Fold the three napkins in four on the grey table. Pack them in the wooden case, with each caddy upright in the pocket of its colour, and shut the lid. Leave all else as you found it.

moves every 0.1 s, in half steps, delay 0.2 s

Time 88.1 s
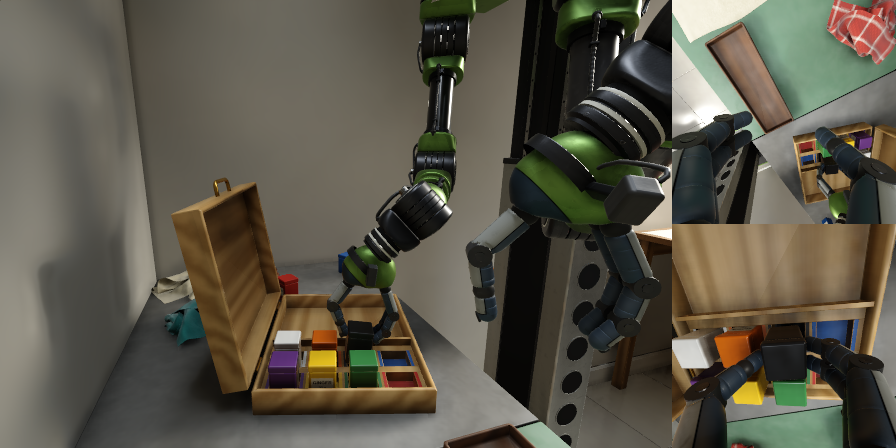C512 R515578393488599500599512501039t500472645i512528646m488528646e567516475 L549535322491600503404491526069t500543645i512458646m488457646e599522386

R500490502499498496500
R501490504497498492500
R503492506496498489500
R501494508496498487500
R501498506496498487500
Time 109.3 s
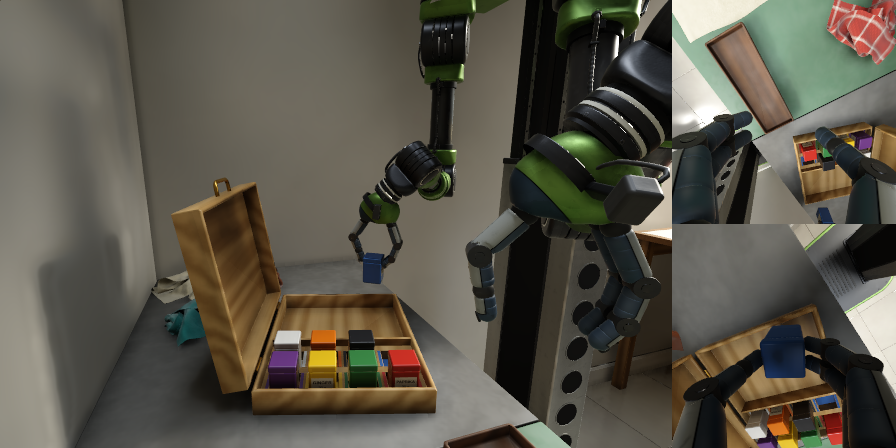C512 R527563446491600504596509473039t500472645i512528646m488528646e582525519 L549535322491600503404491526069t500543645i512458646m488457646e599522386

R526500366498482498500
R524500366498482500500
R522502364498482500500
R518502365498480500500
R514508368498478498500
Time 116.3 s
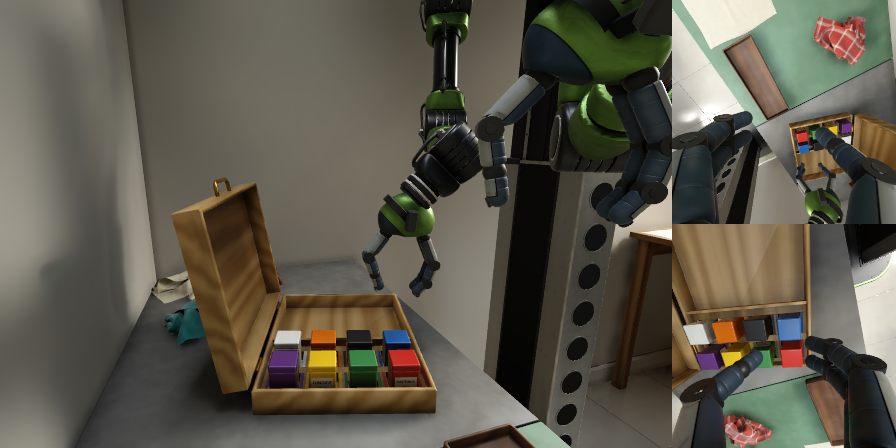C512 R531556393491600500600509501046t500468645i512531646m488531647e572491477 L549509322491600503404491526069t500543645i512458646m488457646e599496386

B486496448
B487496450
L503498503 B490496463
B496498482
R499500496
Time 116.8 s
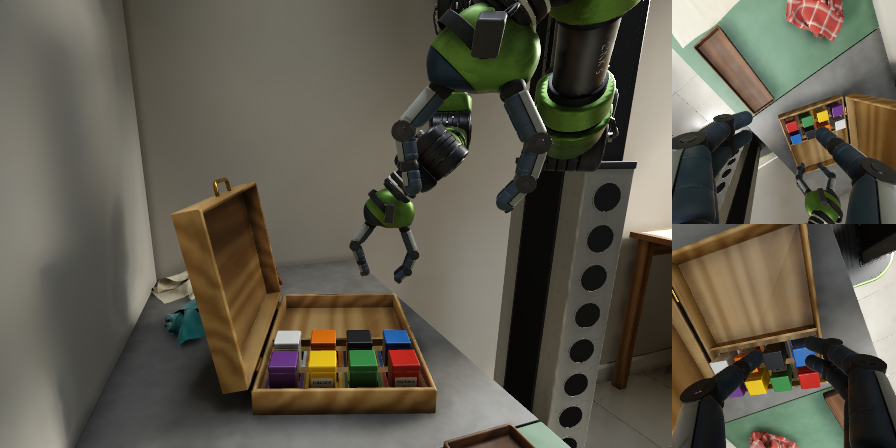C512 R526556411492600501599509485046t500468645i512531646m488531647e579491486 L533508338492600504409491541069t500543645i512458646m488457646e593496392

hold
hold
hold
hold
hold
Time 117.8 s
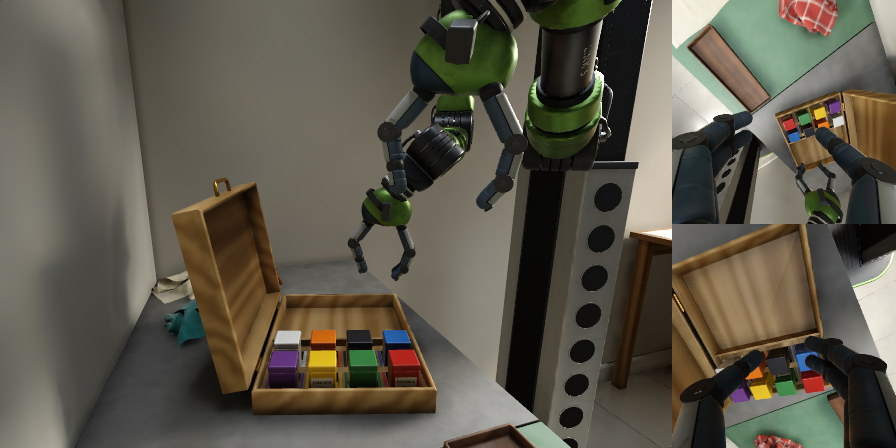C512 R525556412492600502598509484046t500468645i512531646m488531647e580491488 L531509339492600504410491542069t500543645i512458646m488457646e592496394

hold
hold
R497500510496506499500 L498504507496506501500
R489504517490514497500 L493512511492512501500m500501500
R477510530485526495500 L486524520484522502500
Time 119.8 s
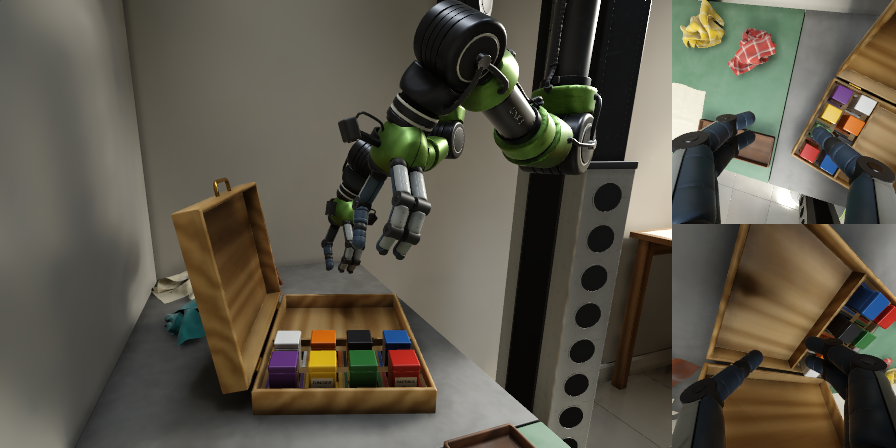C512 R505562436486593465553477419046t500468645i512531646m488531647e579496505 L516528357474592470463518591062t500540645i512461646m488461646e600499410

R464504547480548497500 L480522550477548506500t500496500i500503500m500503500
R464506547482548496500 L481520554477548506500t500499500i500502500m500502500
R466506546482546496500 L481518554477548506500t500497500i500503500m500503500
R465504544482546498500 L483518555477548506500t500499500i500500501m500501500
R465504544482546498500 L485518554477548506500t500501500i500501500
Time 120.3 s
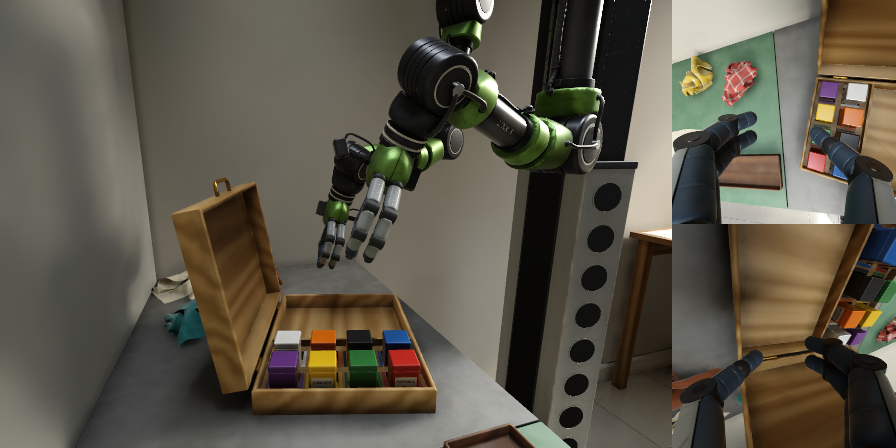C512 R497563445476588458525464410046t500468645i512531646m488531647e579497509 L511532366460586467492533594058t500537645i512463646m488463646e605499414

R464504543482546498500 L488516555479548506500t500501500
R464504543484546497500 L489516557479548506500
R464506541484544497500 L489514557479548507500t500499500
R465504540486544496500 L489514559481548507500t500496500i500503500m500503500
R465506538484544497500 L491514558481550507500t500499500i500500501m500501500
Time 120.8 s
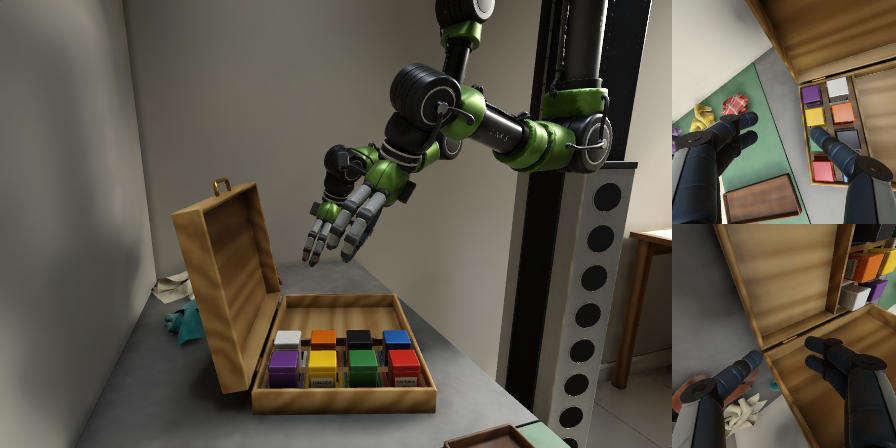C512 R490565453464583458496453412046t500468645i512531646m488531647e579497511 L508536377447579469520547586057t500537645i512464646m488464646e610499416

R465506540486544496500 L492512560481550507500t500496500i500503500m500503500
R465506540486544496500 L494512560480550505500t500499500i500501500m500501500
R465506540488544496500 L496512561480550505500t500501500
R467506537488542496500 L498512560480550505500t500501500
R467508537488542496500 L501512561481550507500
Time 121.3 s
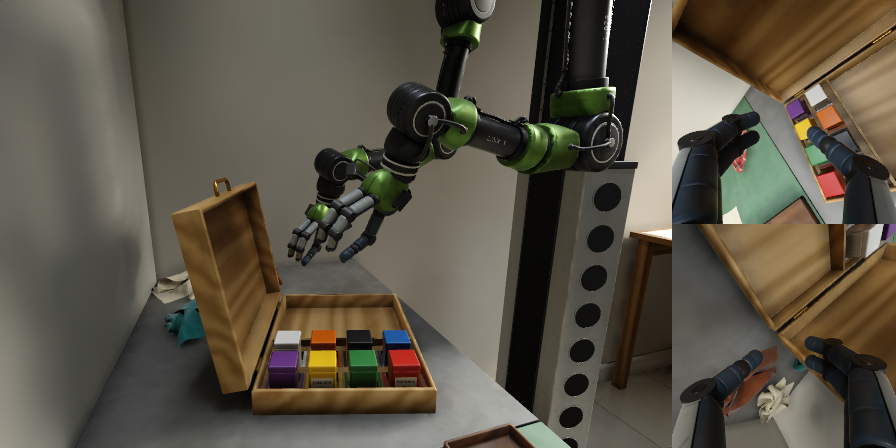C512 R483566461454580462470445422046t500468645i512531646m488531647e577497512 L506538389435573479543558569051t500534645i512466647m488466647e615498417

R469508537488542496500 L503512563481550507500t500499500
R469508539488542496500 L507512561483550506500i500501500m500501500
R469508539490542495500 L508510563483550506500
R469508539490542495500 L510510562483550506500t500496500i500503500m500503500
R469508537490542495500 L511512562483550506500t500499500i500501500m500501500
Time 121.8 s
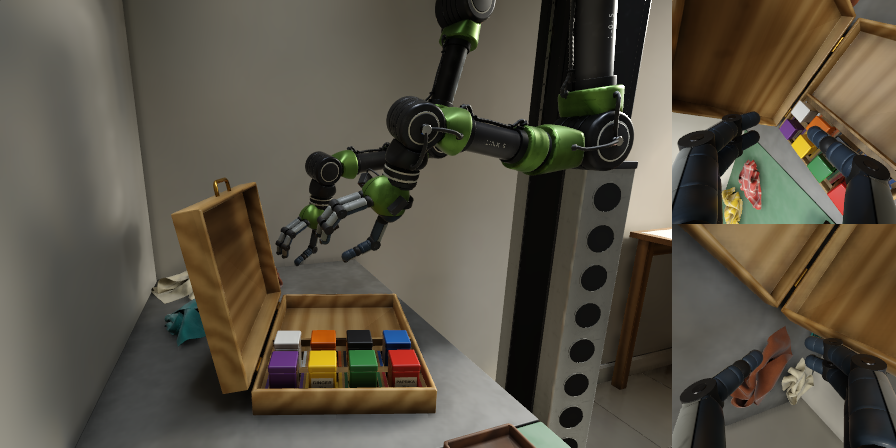C512 R476568468446579469448441438046t500468645i512531646m488531647e573496512 L506541401427568494560568543051t500534645i512466647m488466647e619498416

R471508538490540495500 L515512560482550504500t500496500i500503500m500503500
R473508537492540494500 L517512560482550504500t500501500i500501500m500501500
R475508537492540494500 L519512559482550504500
R475508537492540494500 L521512558485550505500t500501500
R476508538492540494500 L525514557485550505500
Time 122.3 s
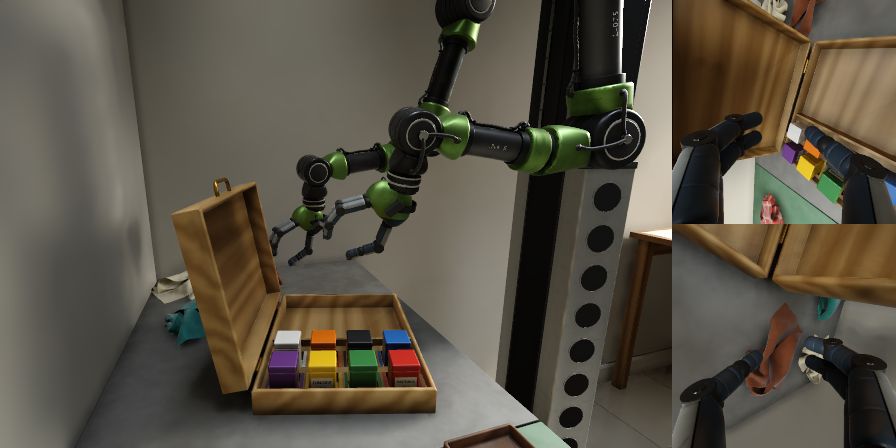C512 R470569476442579480432439459046t500468645i512531646m488531647e568495512 L508543413426566511567573513047t500532645i512469647m488468647e623497415

R476508540492540494500m500499500 L526514556484552503500t500499500i500501500m500501500
R477506538491540493500m500499500 L528514556484552503500
R479506537493540492500m500500501 L530512553484550503500
R484506531494534494500m500501500 L529512545486542503500
R488504526496526495500 L525510536489534504500
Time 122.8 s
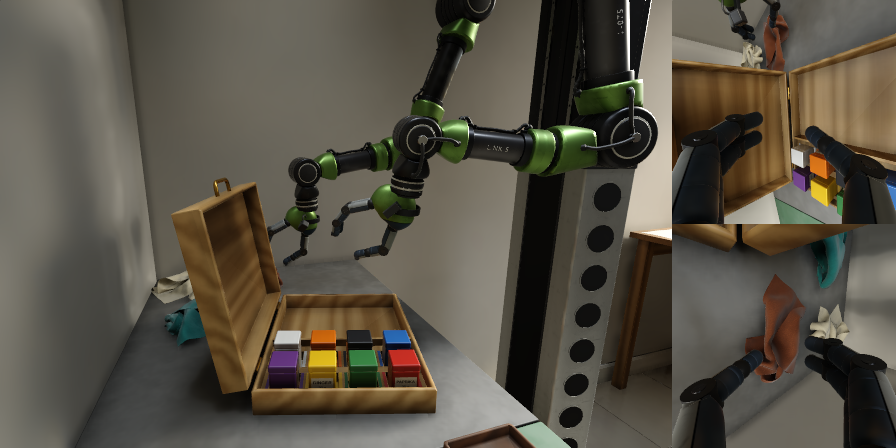C512 R465571483441580490422440480045t500468645i512531646m488530647e563493512 L512546423430566527565575485046t500532645i512469647m488469647e626496413

R493504517497516497500 L517506524492522503500
R497500510 L511502513496512501500
hold
R501498502500502500500
Rm500499500
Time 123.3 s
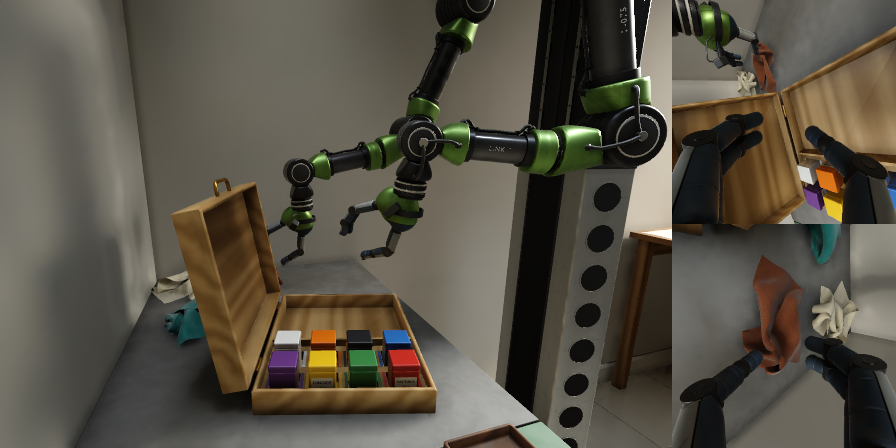C512 R462572487443582497418443496046t500468645i512531646m488531647e559491512 L516548430436567537558574466046t500532645i512469647m488469647e628496412

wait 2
R500504500t500504500i500497500m500497500
R497510499t500502500i500498500m500498500
R491520499t500503500i500497500m500497500
R489528498m500499500
R485534499t500503500i500498500m500498500
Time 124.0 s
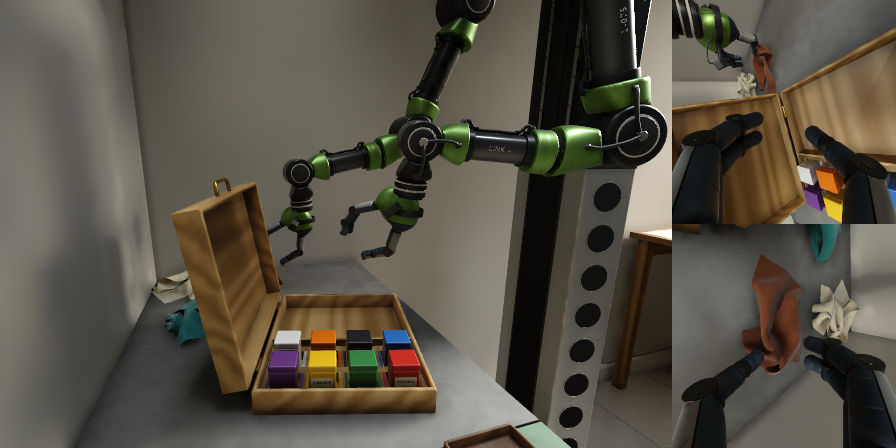C512 R462573488443582498418443496043t500470645i512530646m488529647e559491512 L516548430436567537558574466046t500532645i512469647m488469647e628496412

R485534499t500501500
R485534499t500503500i500498500m500497500
R485534499t500501500m500499500
R487530500t500503500i500498500m500498500
R489522500t500499500i500500501m500501500
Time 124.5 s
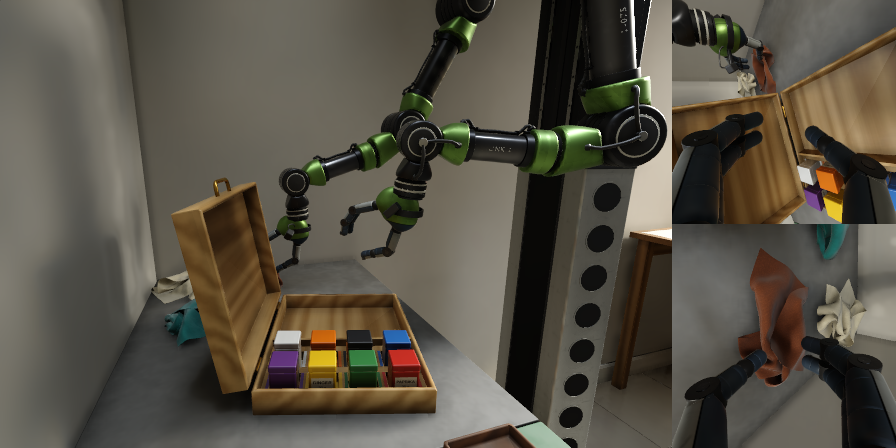C512 R459579487443582498418443496037t500473645i512527646m488526647e552488510 L516548430436567537558574466046t500532645i512469647m488469647e628496412

hold
R500506500m500501500
hold
Ri500500499
hold
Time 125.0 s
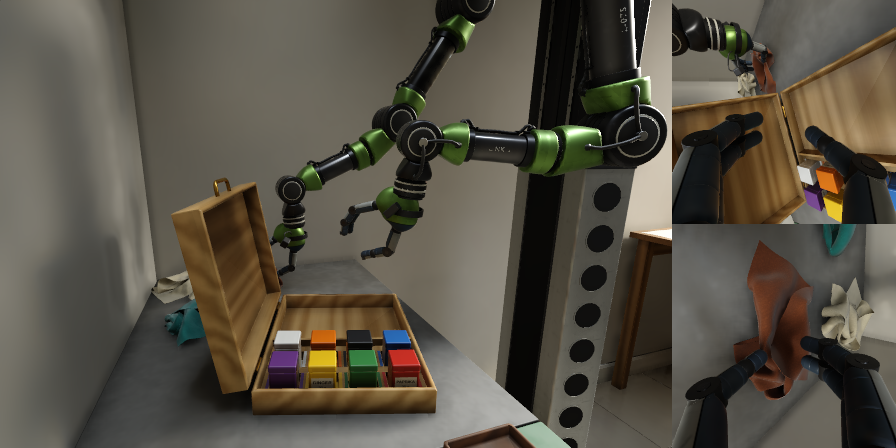C512 R457584487443582498418443496036t500473645i512526647m488526647e546484508 L516548430436567537558574466046t500532645i512469647m488469647e628496411

hold
R496504501
R494508500t500503500i500497500m500497500
R494508500i500498500
R496506501i500498500m500497500
R498504501t500504500i500496500m500495500
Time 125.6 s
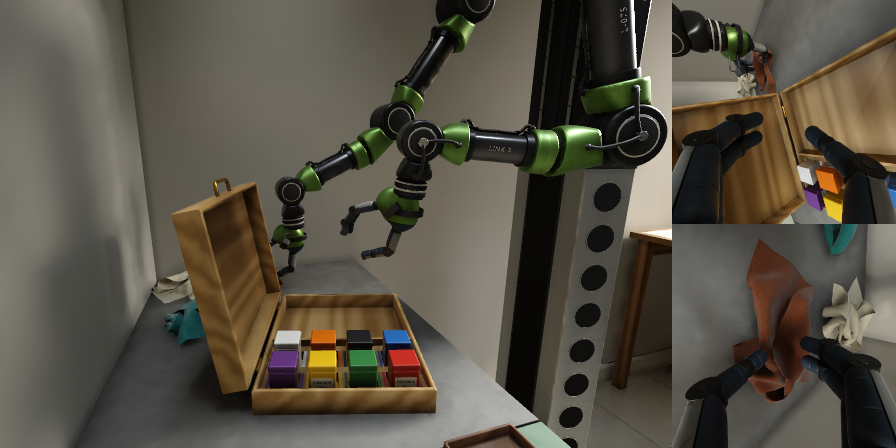C512 R456585487443582498418443496034t500474645i512525646m488525647e545483508 L516548430436567537558574466046t500532645i512469647m488469647e628496412

R501504502t500501500i500499500m500499500
R503504501t500506498i500495499m500495499
R503504501t500504500i500496500m500495500
R501504502
R500504500t500506502i500493501m500496501
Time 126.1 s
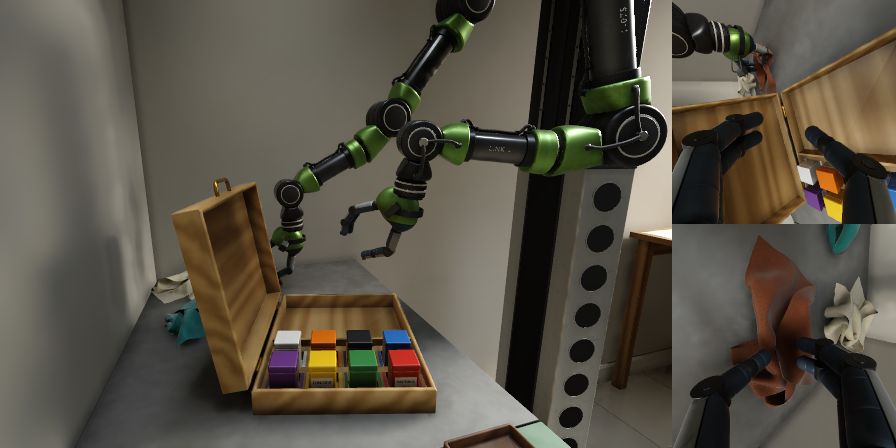C512 R456586487443582498418443496025t500479644i512521646m488520646e542481507 L516548430436567537558574466046t500532645i512469647m488469647e628496411

R500504500t500503501i500496501m500495501
R503504501t500504500i500496500m500495500
R502504499t500506500i500495500m500494500
R503504501i500494500m500494500
Rt500505500m500494500
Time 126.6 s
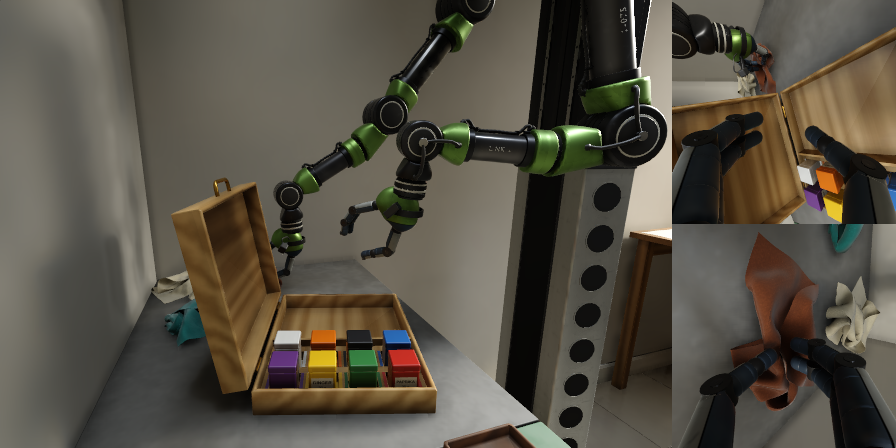C512 R455587487443582498418443496013t500484646i512515647m488513647e539479507 L516548430436567537558574466046t500532645i512469647m488469647e628496411

Rt500506500i500494500m500494500
Rt500506500i500494500m500493500
Rt500506500i500494500m500494500
Rt500506499i500494499m500494499
Rt500504499m500496498
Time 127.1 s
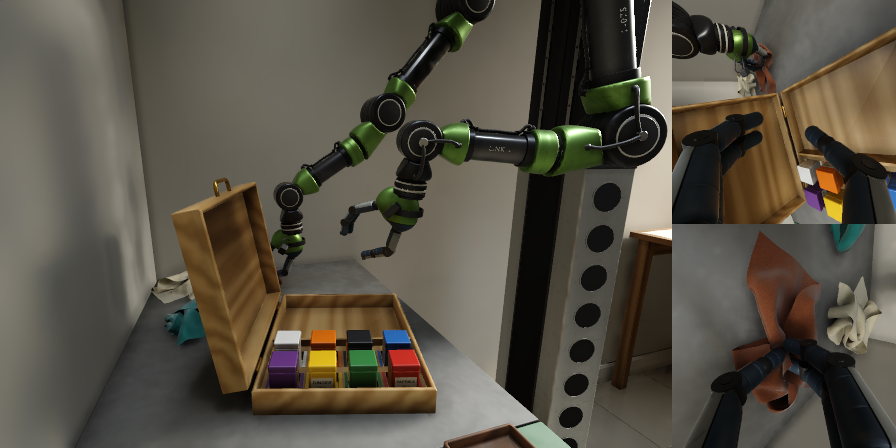C512 R455588487443582498418443496000t500493646i512507647m488506648e538478506 L516548430436567537558574466046t500532645i512469647m488469647e628496412

Rt500509496i500494498m500490496
Rt500515492i500490495m500486493
Rt500519490i500488494m500483492
Rt500518490
hold
hold
hold
R504496501
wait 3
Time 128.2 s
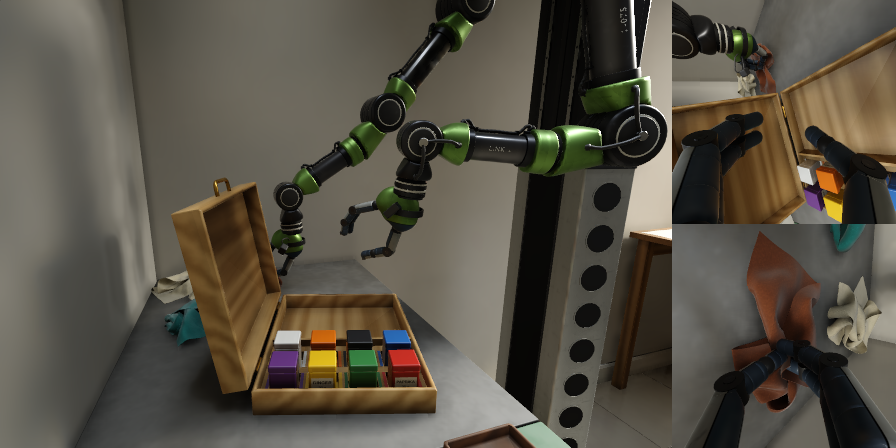C512 R455588487443582498418443496000t500495646i512501645m488505648e538478506 L516548430436567537558574466046t500532645i512469647m488469647e628496412

hold
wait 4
R503496501
R501488502501500502500
R501474504499500504500
R504454505500500506500
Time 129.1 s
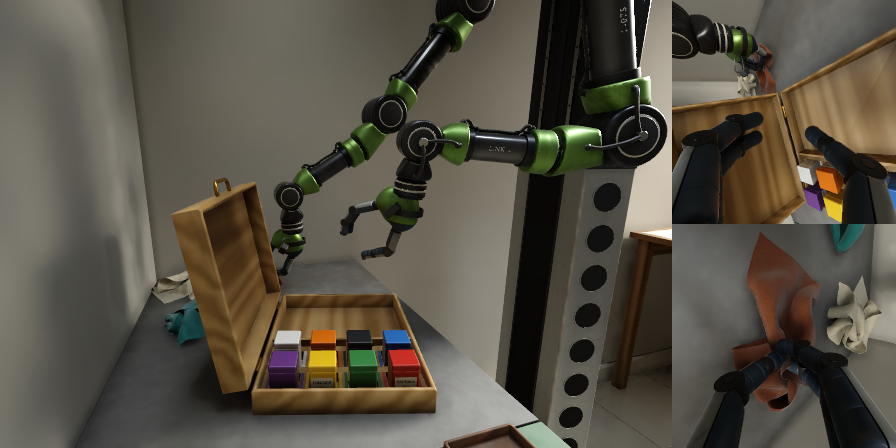C512 R455588487443582498418443496000t500495646i512501645m488505648e539479507 L516548430436567537558574466046t500532645i512469647m488469647e628496411

R505436507499500509500
R507424508499500509500
R507420508500500511500
R510420509500498511500
R510420509500498513500
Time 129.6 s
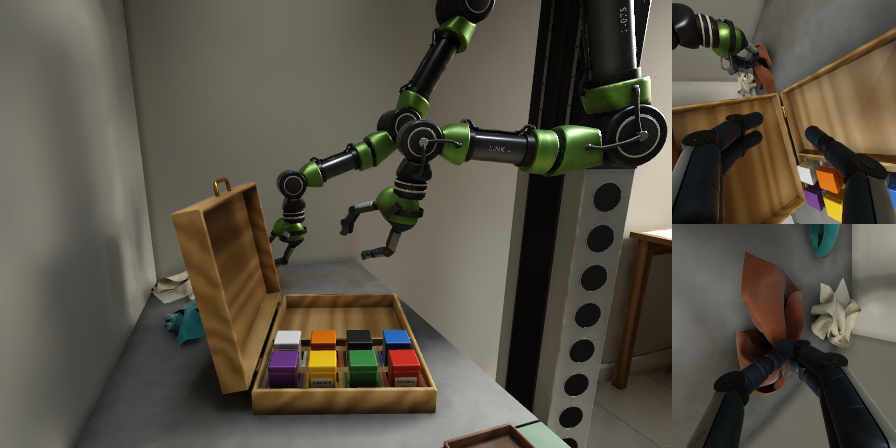C512 R456578488440580497420439496000t500495646i512501645m488505648e550487510 L516548430436567538558574466046t500532645i512469647m488469647e628496412

R512422510498498513500
R515422512498498513500
R520422514498496513500
R524424515498496513500
R527426516499496515500
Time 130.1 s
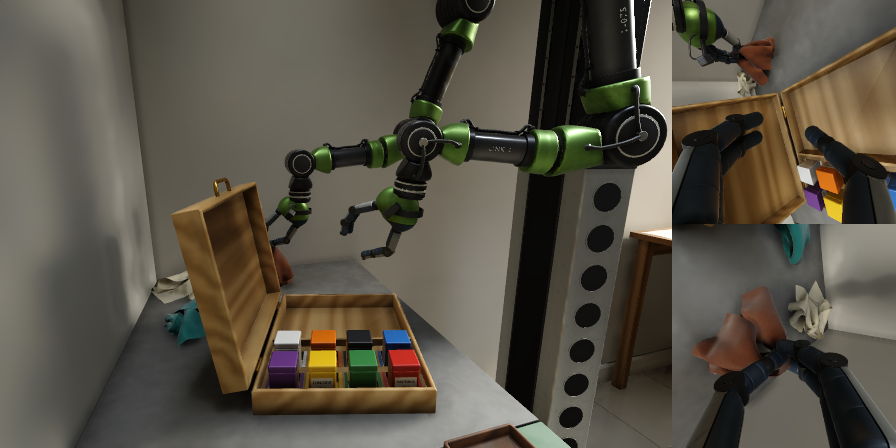C512 R457563490434575496426433496000t500495646i512501645m488505648e562493514 L516548430436567538558574466046t500532645i512469647m488469647e628496412

R529426515499496515500
R531426515499496515500
R533428514498496513500
R533428514498496513500
R534428513498496513500
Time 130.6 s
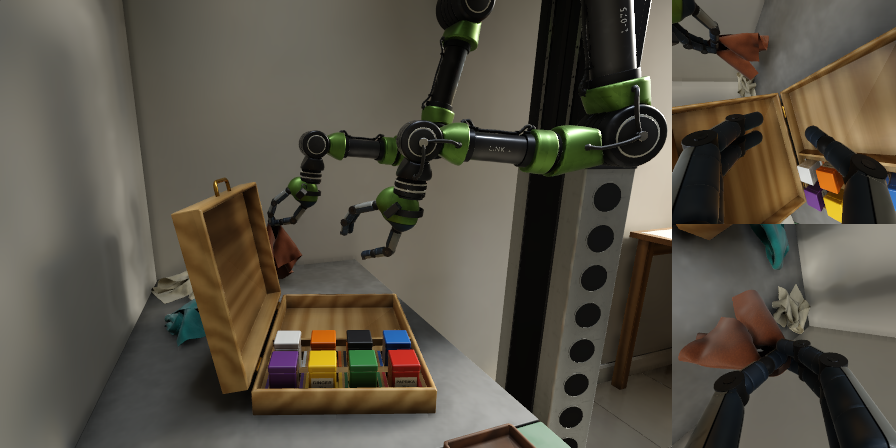C512 R462548492427568493432427494000t500495646i512501645m488505648e574496517 L516548430436567538558574466046t500532645i512469647m488469647e628496412

R534428513499496515500
R534428511499496515500
R536428511498496513500
R536430511498496513500
R538430510498496513500
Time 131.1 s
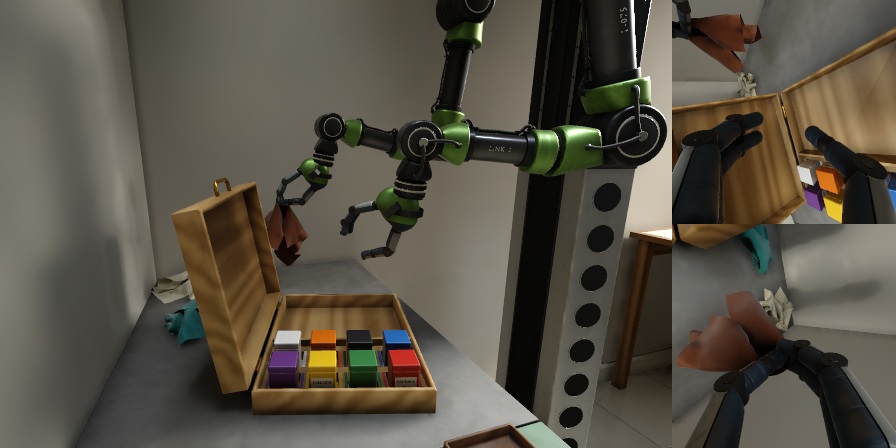C512 R468536495422562491439421493000t500495646i512501645m488505648e584498520 L516548430436567538558574466046t500532645i512469647m488469647e628496412

R538430510498496513500
R538430512498496513500
R538430512498496513500
R540432511498496513500
R540434511498496513500
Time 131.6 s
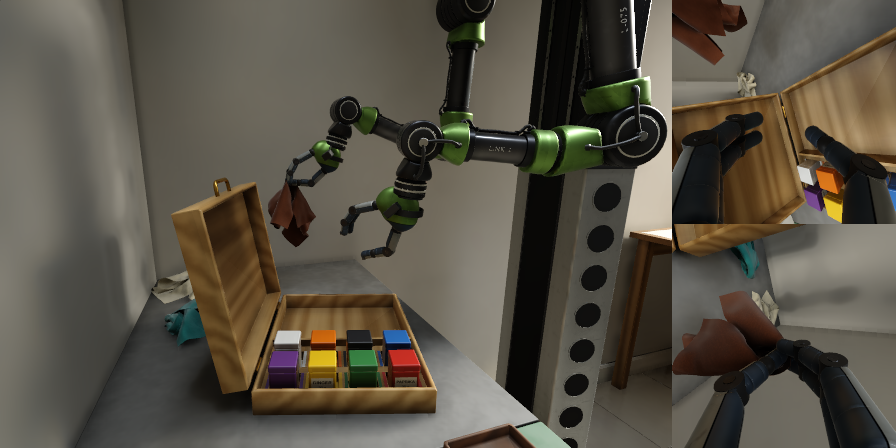C512 R475521497417554488446416492000t500495646i512501645m488506648e592499522 L516548430436567537558574466046t500532645i512469647m488469647e628496412

R537442508498496511500
R531454508
R520468503
R511484502499500503500
hold
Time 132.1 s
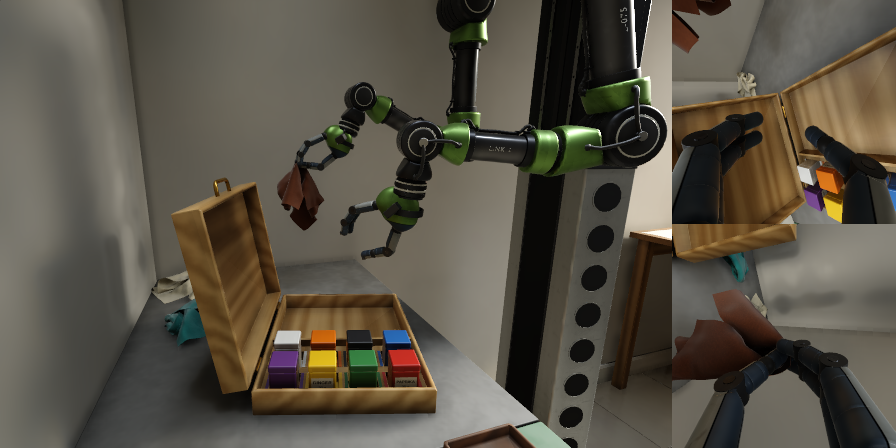C512 R482509498413548485453412492000t500495646i512501645m488506648e600499524 L516548430436567537558574466046t500532645i512469647m488469647e628496412

hold
R503498501501500502500
hold
hold
hold
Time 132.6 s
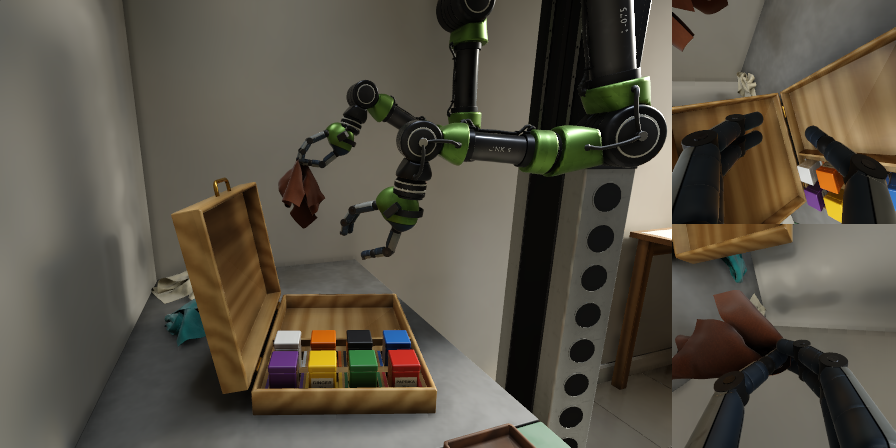C512 R483508498413547485454412492000t500495646i512501645m488506648e601499524 L516548430436567537558574466046t500532645i512469647m488469647e628496412

R502498499
hold
hold
hold
hold
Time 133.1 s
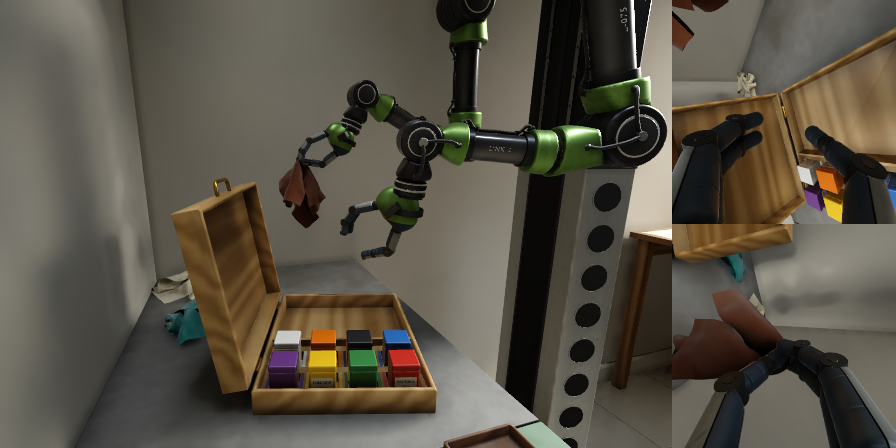C512 R483508498413547485454412492000t500495646i512501645m488506648e601499524 L516548430436567537558574466046t500532645i512469647m488469647e628496412

hold
hold
hold
hold
hold
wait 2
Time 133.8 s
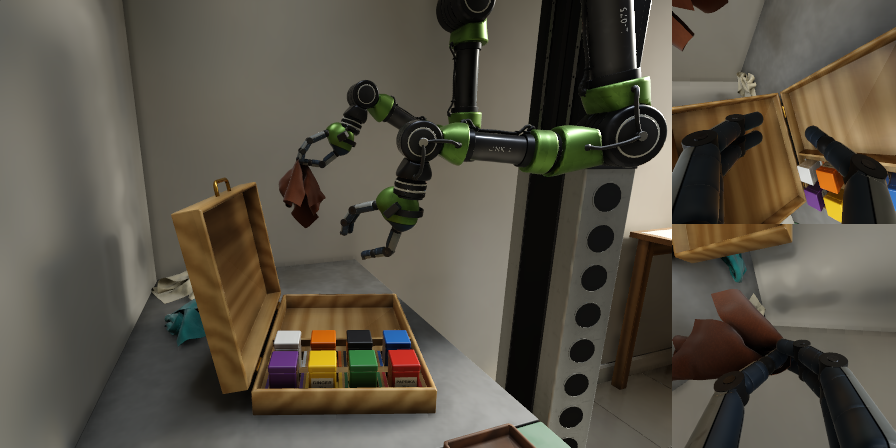C512 R483508498413547485454412492000t500495646i512501645m488506648e601499524 L516548430436567537558574466046t500532645i512469647m488469647e628496412

hold
L498498513503506503500
L497498527508512506500
L493498547515522512500
L492498562518528515500
L490496574521532518500
L489494576522534520500
L491492575523536522500
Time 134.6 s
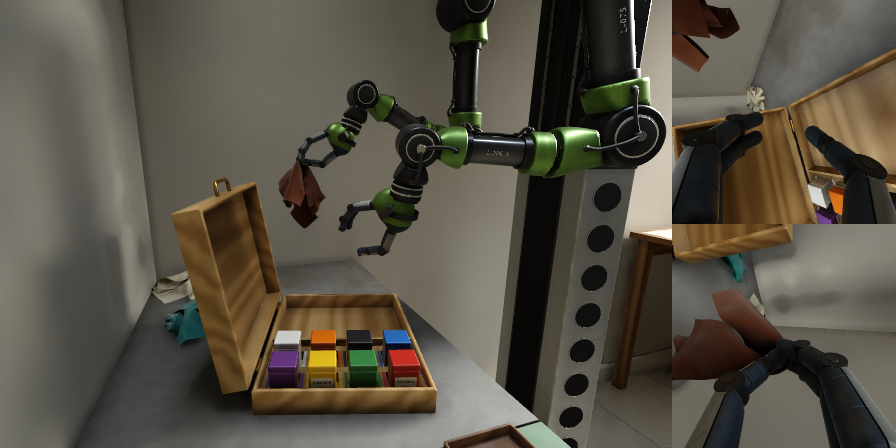C512 R483508498413547485454412492000t500495646i512501645m488506648e601499524 L515548436437562547551579466046t500532645i512469647m488469647e627496411

L490492574523534524500
L491490571524534525500
L491486569523532528500
L490482567523530528500
L489480563523530530500
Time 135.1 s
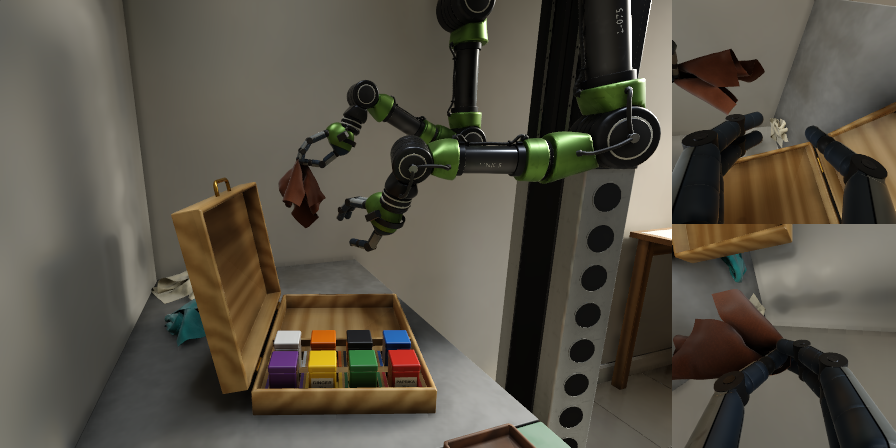C512 R483508498413547485454412492000t500495646i512501645m488506648e601499524 L513546453444542571530591470046t500532645i512469647m488469647e625496411

L490480561522528531500
L489478557523524534500
L487476553522522537500
L486476550522520537500
L485478546520516539500
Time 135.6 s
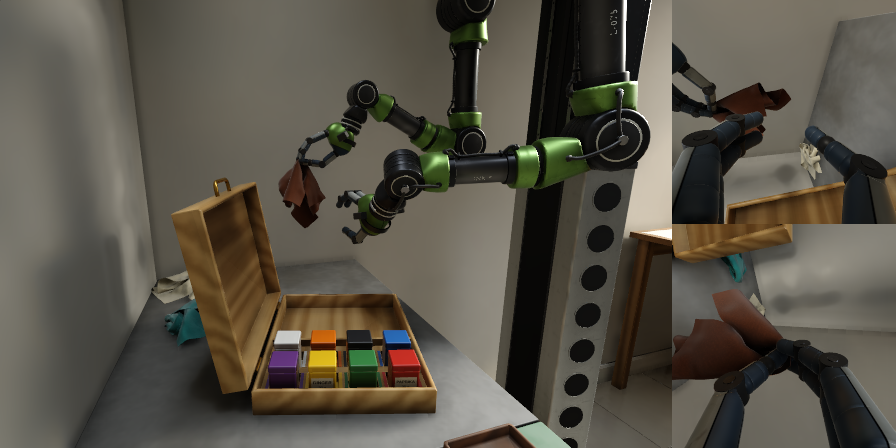C512 R483508498413547485454412492000t500495646i512501645m488506648e601499524 L511542464452522585508597479046t500532645i512469647m488469647e621497410

L483478542517512541500
L479482537515508543500
L477486530514504544500
L470492523512498545500
L464500517507492544500
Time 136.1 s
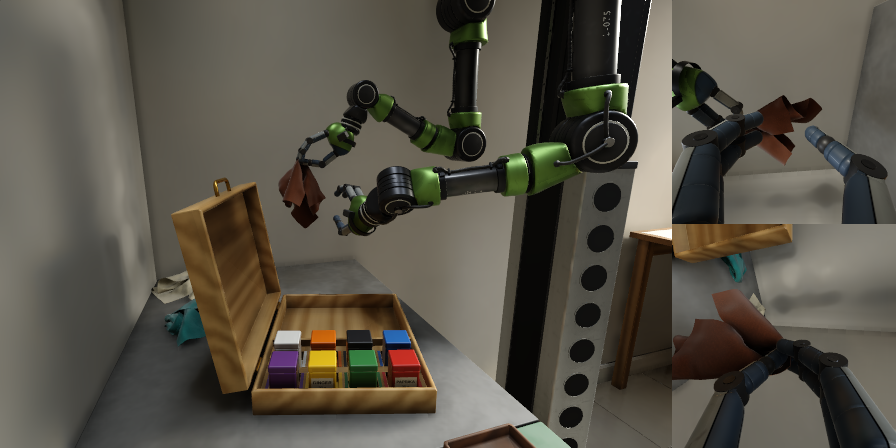C512 R483508498413547485454412492000t500495646i512501645m488506648e601499524 L507537474459496591478597494046t500532645i512469647m488469647e616498410

L458510508502484542500
L454518502497480539500
L458526496492478532500
L464526494492482524500
L477522495493488515500
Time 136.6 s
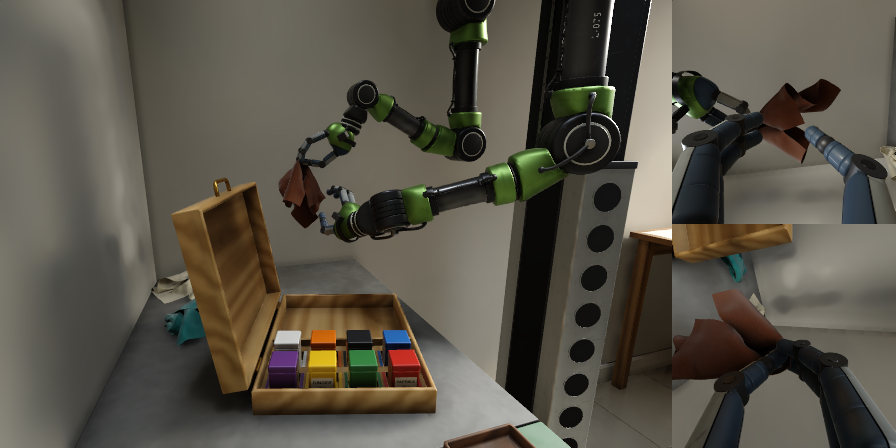C512 R483508498413547485454412492000t500495646i512501645m488506648e601499524 L499538477457480588451587495046t500532645i512469647m488469647e610499411

hold
hold
L502500499
L502500499500498500500
hold
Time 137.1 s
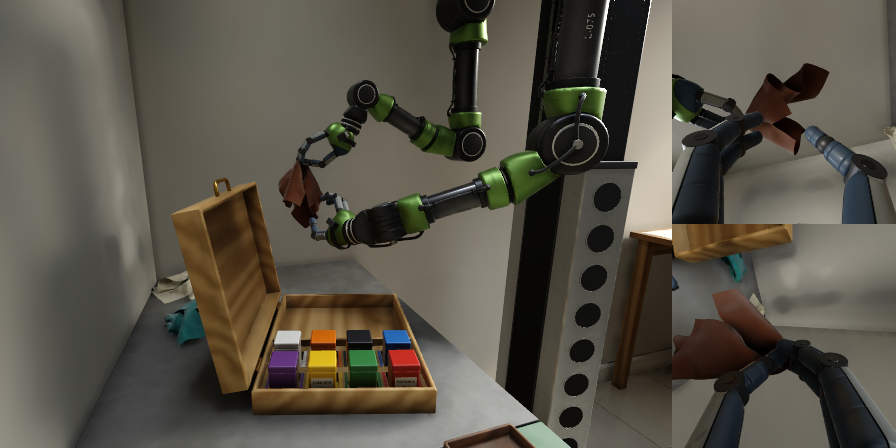C512 R483508498413547485454412492000t500495646i512501645m488506648e601499524 L495541476453479586444582489046t500532645i512469647m488469647e606499412

hold
hold
L500496506t500499500i500501500m500501500
L495494515
L489490527
L484488538t500499500i500501500
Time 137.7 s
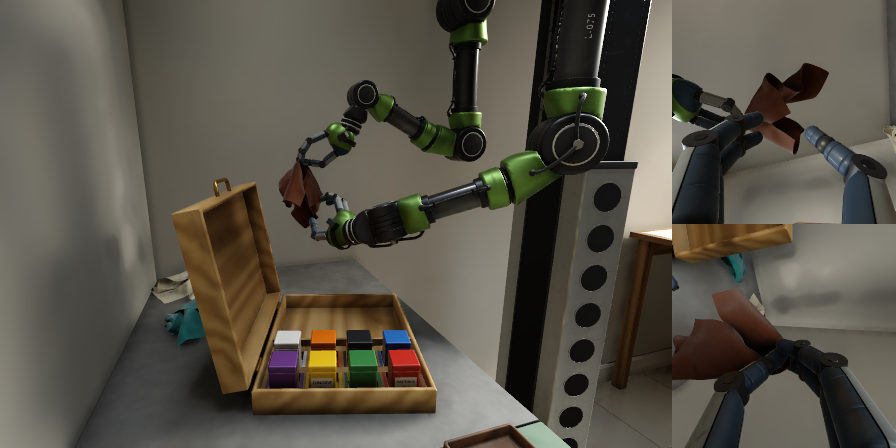C512 R483508498413547485454412492000t500495646i512501645m488506648e601499524 L495541477452479585444582489045t500532645i512470647m488469647e606499412

L481486543
L480484545t500499500m500501500
L480484545
L480486545
L482488538
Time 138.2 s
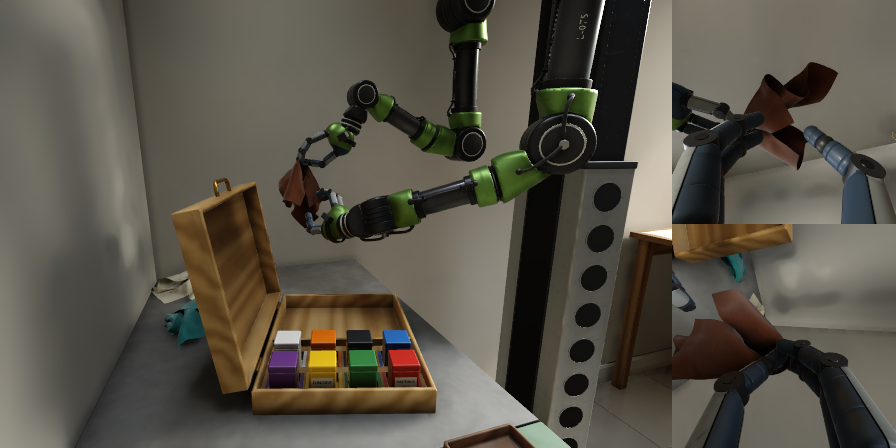C512 R483508498413547485454412492000t500495646i512501645m488506648e601499524 L491539484452479585444582489043t500531645i512470647m488470647e602499413

L485490531
L492494520
hold
hold
hold
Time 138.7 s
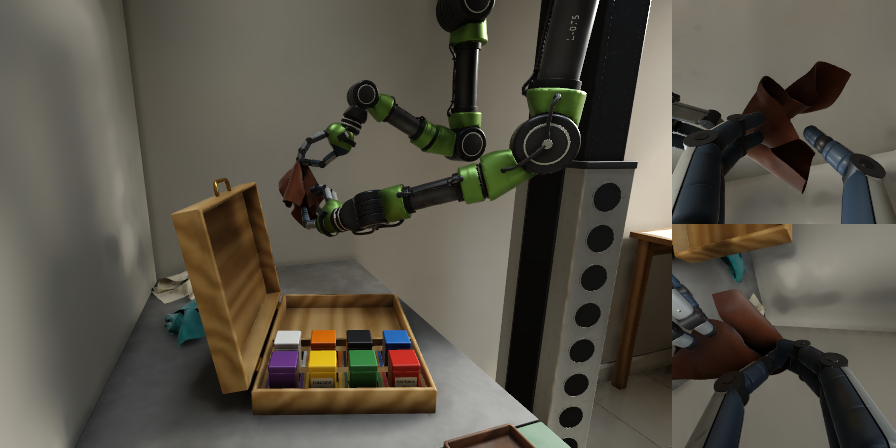C512 R483508499413547485454412492000t500495646i512501645m488506648e601499524 L488537491452479585444582489043t500530645i512471647m488471647e598499415

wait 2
Lt500495500i500505500m500505500
L502498499
Lt500495500i500505500m500505500
Lt500495500i500505500m500505500
Lt500495500i500505500m500505500
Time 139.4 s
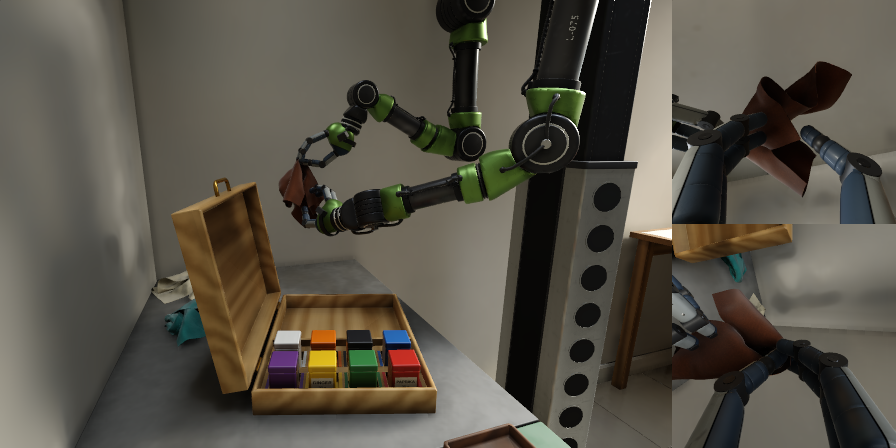C512 R483508498413547485454412492000t500495646i512501645m488506648e601499524 L488537491452480585444582489035t500526645i512474647m488474647e598499415

Lt500495500i500505500m500505500
Lt500495500i500505500m500505500
Lt500495500i500505500m500505500
Lt500495500i500505500m500505500
Lt500495500i500505500m500505500
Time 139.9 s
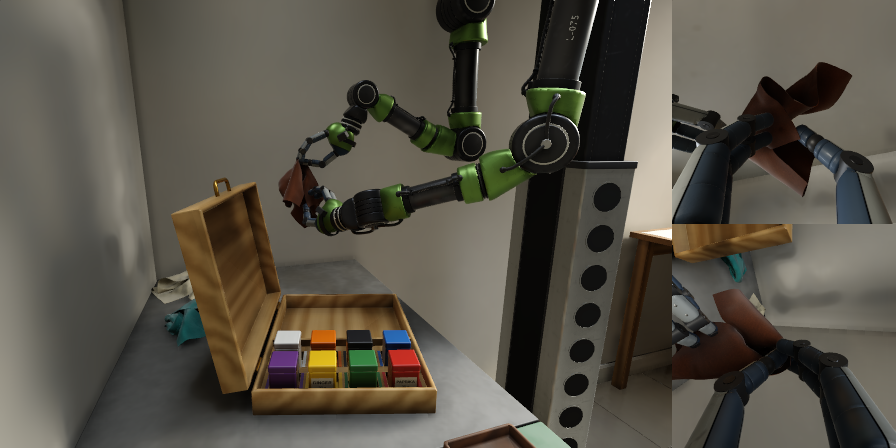C512 R483508498413547485454412492000t500495646i512501645m488506648e601499524 L488537491452480585444582489021t500519645i512481647m488481647e598499415

Lt500495500i500505500m500505500
Lt500495500i500505500m500505500
Lt500495500i500505500m500505500
Lt500495500i500505500m500505500
Lt500495500i500505500m500505500
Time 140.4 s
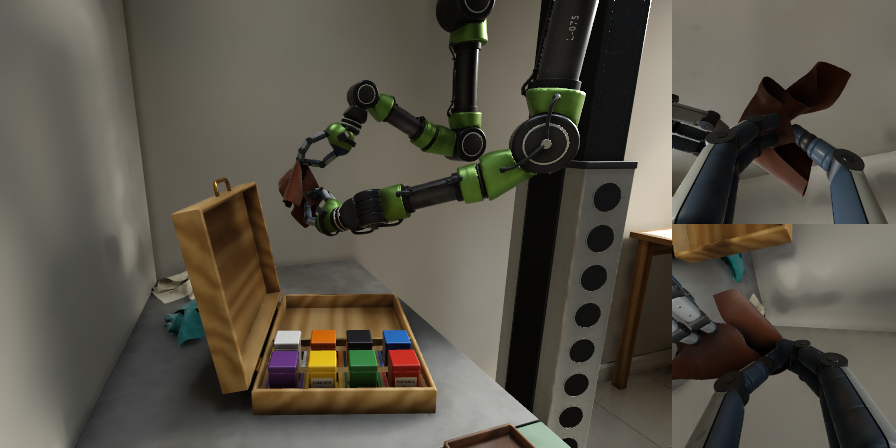C512 R483508498413547485454412492000t500495646i512501645m488506648e601499524 L488537491452480585444582489008t500513645i512487647m488487647e598499415

Lt500495500i500506500m500505500
Lt500495500i500506500m500505500
Lt500495500i500506500m500506500
Lt500495499i500506499m500506499
Lt500494498i500506498m500505498
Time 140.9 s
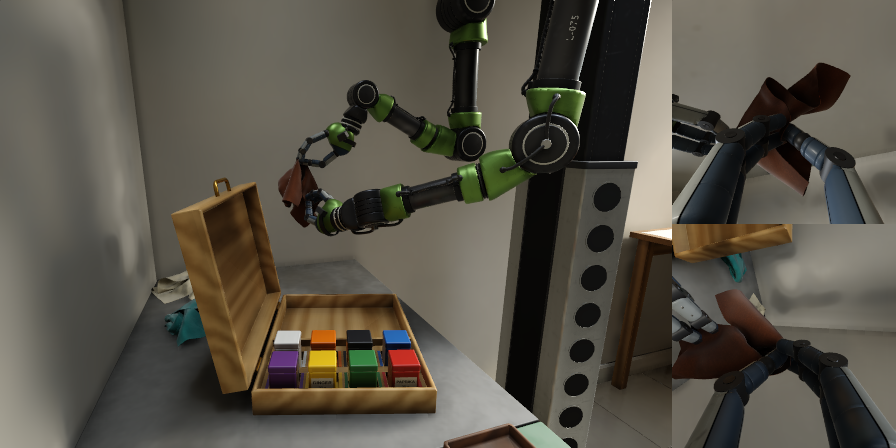C512 R483508498413547485454412492000t500495646i512501645m488506648e601499524 L488537491452480585444582489000t500506647i512494648m488494648e598499415

Lt500487493i500511495m500510495
Lt500481490i500515493m500514493
Lt500480489i500516492m500515492
Lt500481490m500514493
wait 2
R499500504 L503494497502506495500
R497504510 L502488495505512490500
R495506517 L502480489509520484500
R493510522 L502474487511524477500
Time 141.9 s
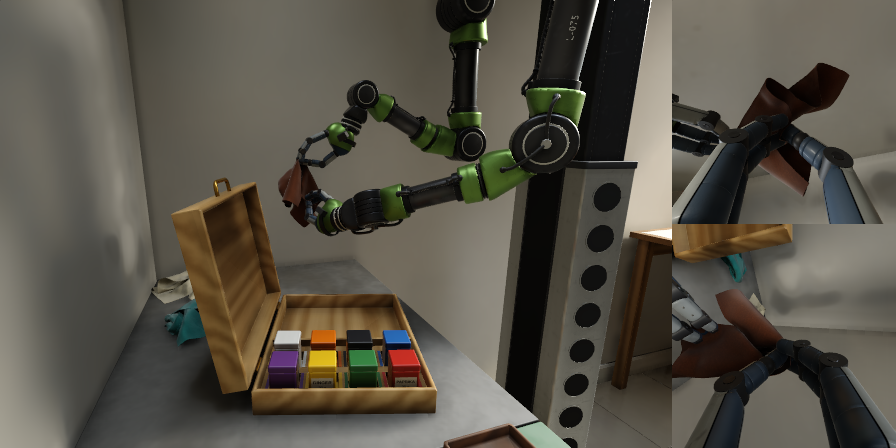C512 R483508499413547485454412492000t500495646i512501645m488506648e601499524 L488537491453480586445582489000t500505646i512496648m488496647e598499415

R492512524 L502468482510528473500
R492514524 L504464482508526469500
R492514524500498500500 L505462479502522465500
R492512524500496500500 L507460478495516462500
R493512522500494500500 L506460476490512459500
